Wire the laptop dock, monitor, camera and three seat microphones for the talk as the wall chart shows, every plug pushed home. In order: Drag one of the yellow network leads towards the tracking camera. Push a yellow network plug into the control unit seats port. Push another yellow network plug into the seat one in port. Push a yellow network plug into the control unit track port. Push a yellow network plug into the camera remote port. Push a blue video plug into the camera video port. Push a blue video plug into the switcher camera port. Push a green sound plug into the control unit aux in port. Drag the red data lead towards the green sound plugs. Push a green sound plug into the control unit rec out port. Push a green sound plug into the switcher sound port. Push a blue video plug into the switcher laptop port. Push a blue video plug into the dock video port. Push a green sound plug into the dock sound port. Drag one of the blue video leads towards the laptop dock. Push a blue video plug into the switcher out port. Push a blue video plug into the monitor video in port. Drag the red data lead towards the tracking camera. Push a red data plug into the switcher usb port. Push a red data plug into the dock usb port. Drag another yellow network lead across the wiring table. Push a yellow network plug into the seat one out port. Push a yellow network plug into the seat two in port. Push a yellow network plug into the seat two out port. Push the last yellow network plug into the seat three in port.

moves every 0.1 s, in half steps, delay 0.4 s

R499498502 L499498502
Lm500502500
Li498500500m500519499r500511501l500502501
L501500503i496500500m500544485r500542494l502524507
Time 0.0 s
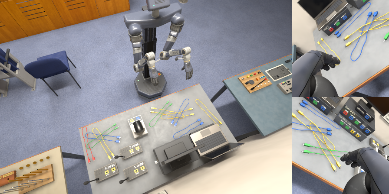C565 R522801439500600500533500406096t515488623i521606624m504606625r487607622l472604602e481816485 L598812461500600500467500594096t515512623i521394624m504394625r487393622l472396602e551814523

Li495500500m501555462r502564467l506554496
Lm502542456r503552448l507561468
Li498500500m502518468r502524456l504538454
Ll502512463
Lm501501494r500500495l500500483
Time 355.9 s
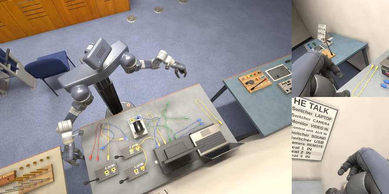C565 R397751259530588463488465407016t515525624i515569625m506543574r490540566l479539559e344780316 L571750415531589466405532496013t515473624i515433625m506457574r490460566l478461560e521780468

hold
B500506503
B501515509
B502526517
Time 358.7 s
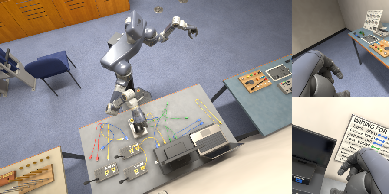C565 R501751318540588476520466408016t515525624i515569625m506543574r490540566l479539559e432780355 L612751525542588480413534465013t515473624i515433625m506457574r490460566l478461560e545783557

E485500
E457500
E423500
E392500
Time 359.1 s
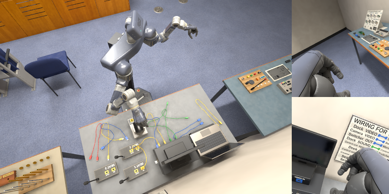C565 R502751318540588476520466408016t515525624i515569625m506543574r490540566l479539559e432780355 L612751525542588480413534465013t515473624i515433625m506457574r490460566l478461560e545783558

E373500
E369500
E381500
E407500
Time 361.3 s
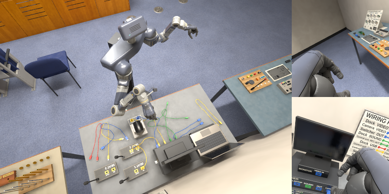C565 R520763335542588478516469406011t515528624i515565625m506543574r490540566l479539559e445784353 L612751525542588480413534465013t515473624i515433625m506457574r490460566l478461560e545783558

R579578538513504490500e537536534
R577580537513502490500e533532533
R577582534512502491500e530528533
R576584529512504491500e528524532
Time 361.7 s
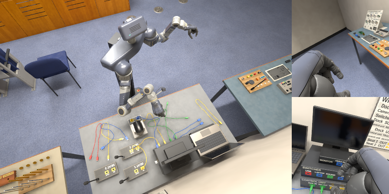C565 R538779346547587486512478403012t515528624i515566625m506543575r490540566l479539559e456792358 L612751525542588480413534465013t515473624i515433625m506457574r490460566l478461560e545783558

R575588527512504491500e528522529
R573590523512502491500e528518526
R570590521510502490500e527514524
R568592517510502490500e528510522
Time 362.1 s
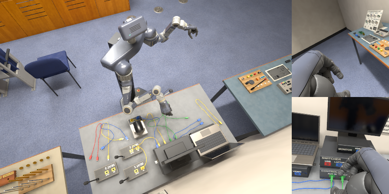C565 R556796354552585492509486401012t515527624i515566625m506543575r490540566l479539559e463799365 L612751526542588480413534465013t515473624i515433625m506457574r490460566l478461560e545783558

R566598513509502492500e533506520
R561600509508502493500e536502515
R557602508508502493500e539498515
R550600504e543496516
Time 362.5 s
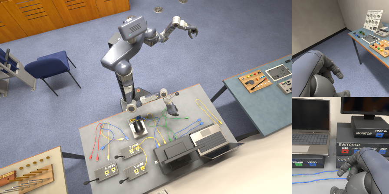C565 R573816360557582498506494400012t515527624i515566625m506543575r490540566l479539559e470803371 L612751526542588480413534465013t515473624i515433625m506457574r490460566l478461560e545783558

R543594500e546492515
R530574498e541492512
R518548496
R508522496
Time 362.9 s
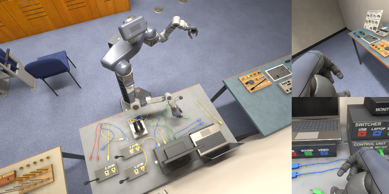C565 R587838364561579502505499400012t515527624i515566625m506543575r490540566l479539559e477804375 L612751526542588480413534465013t515473624i515433625m506457574r490460566l478461560e545783558

hold
R497498498
hold
hold
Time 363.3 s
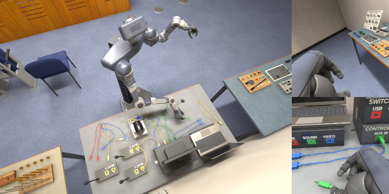C565 R595855364561579503505500400012t515527624i515566625m506543575r490540566l479539559e485803378 L612751526542588480413534465013t515473624i515433625m506457574r490460566l478461560e545783558

hold
hold
R500498497
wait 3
R511518499
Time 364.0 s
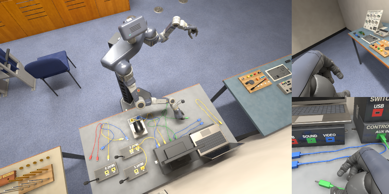C565 R595856364562579503504500400012t515527624i515566625m506543575r490540566l479539559e486802378 L612751526542588480413534465013t515473624i515433625m506457574r490460566l478461560e545783558

R524536498
R527536501
R523530500
R516524499
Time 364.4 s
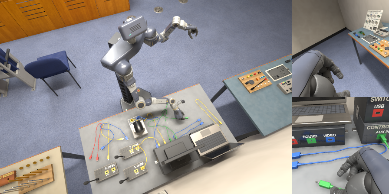C565 R596856364562579503504500400012t515527624i515566625m506543575r490540566l479539559e486802378 L612751526542588480413534465013t515473624i515433625m506457574r490460566l478461560e545783558

R510518500
R506508499
hold
hold
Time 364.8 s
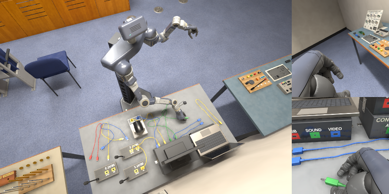C565 R602864363562579503504500400012t515527624i515566625m506543575r490540566l479539559e494800381 L612751526542588480413534465013t515473624i515433625m506457574r490460566l478461560e545783558

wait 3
R496500502
hold
hold
Rt499499500
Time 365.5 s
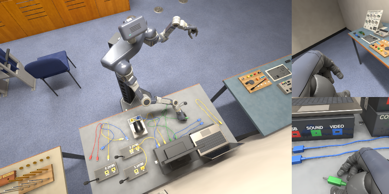C565 R603866364562579503504500400012t515527624i515566625m506543575r490540566l479539559e497799383 L612751526542588480413534465013t515473624i515433625m506457574r490460566l478461560e545783558

hold
Rt499503501i500498501
Ri500497501
Rt499504500i500496500
Rt499506500i500494500
Rt499507500i500494500
Ri500494500
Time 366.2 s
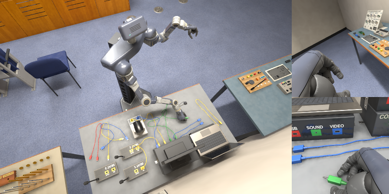C565 R603866364562579503504500400012t516528624i515566625m506543575r490540566l479539559e497799383 L612751526542588480413534465013t515473624i515433625m506457574r490460566l478461560e545783558

Rt499506499i501493499
Rt499506498i501494498m500500499r500500499
Rt500513495i502488495m500500497r500500497l500501498
Rt500519493i503482493l500500497
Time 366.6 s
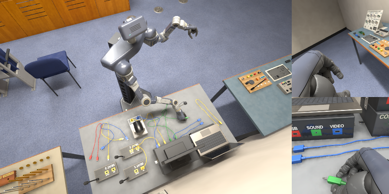C565 R603866364562579503504500400003t516534625i515560626m506543575r490540566l479539559e497799383 L612751526542588480413534465013t515473624i515433625m506457574r490460566l478461560e545783558

Rt501520492i503482493m500500497r500500497
Rt500514496i502488496m500500497r500500497l501500498
Rt500511496i502489496m500500497r500500497l501501498
Rt499509497i501492497m500500497r500500497l501501498
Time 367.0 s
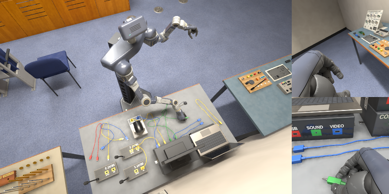C565 R603866364562579503504500400001t516534625i516558626m506543574r490540565l479539559e497799383 L612751526542588480413534465013t515473624i515433625m506457574r490460566l478461560e545783558

Rm500500497r500500497l500500498
R498494499m500500497l500500498
R497474498m500500497r500501497l500500498
R496448495
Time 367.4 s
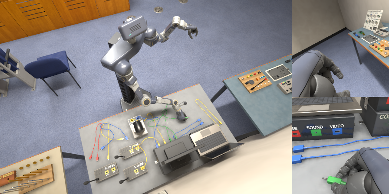C565 R603866364562579503504500400001t516535625i516558626m506544569r490540561l479540555e497799383 L612751526542588480413534465013t515473624i515433625m506457574r490460566l478461560e545783558

R494420485t501509497m500500497l500501499e482494468
R491402475500504500500e483488464
R481396463500520500500i501490497m500501498r499501499l500501499e492488471
R470404454500536500500t501511496i502488496l500501499e503486482
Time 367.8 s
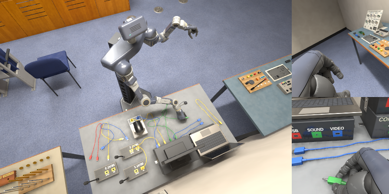C565 R603863364561579503504500400001t515535624i516559625m507544566r491541558l479540553e496799382 L612751526542588480413534465013t515473624i515433625m506457574r490460566l478461560e545783558

R458418447500546500500t501513496i502487496r499501499
R444432444500552500500t502515495i503485495r500501499
R433446446500556500500t502517495i503483494
R424460448500558500500t502518494i503482493
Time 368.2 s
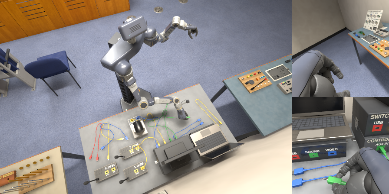C565 R600842357561579497494500400001t516535624i516558626m507544563r490542557l479541552e492798376 L612751526542588480413534465013t515473624i515433625m506457574r490460566l478461560e545783558

R415472450500558500500e501496496
R409480447498558499500e495498494
R403492445498556499500e489502494
R399504445499554502500
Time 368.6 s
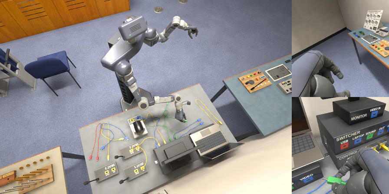C565 R588829345555579474457500410001t516536624i516558626m507545563r490542556l478542551e493796374 L612751526542588480413534465013t515473624i515433625m506457574r490460566l478461560e545783558

R404516441499550502500
R411526436500546500500
R430540431500534500500t502515495i503484494
R451548429500522500500t501510497i502490496
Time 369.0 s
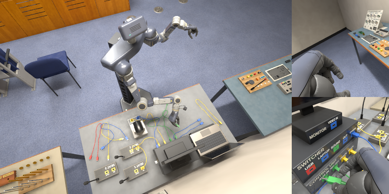C565 R567825333541579454424501435001t516536624i516558626m507545563r490543556l478542551e491796373 L612751526542588480413534465013t515473624i515433625m506457574r490460566l478461560e545783558

R476542439t501509497i501491497r500501500
R495530458500504500500t501511496i501489496
R502516481t501513496i502487496
R501502496t502515495i503485494
